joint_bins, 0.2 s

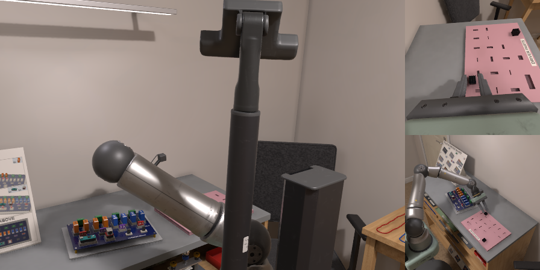R joints -57 58 -74 108 14 44 76, 534 -98 52, 2 -70 -71, -100 -4 1, 26. Torso joints 439. Base. Camera -530 623 625, 75 -61 -25, -62 -78 4

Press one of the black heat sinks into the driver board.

130 130 131 129 130 123 129 60 128 128 128 128
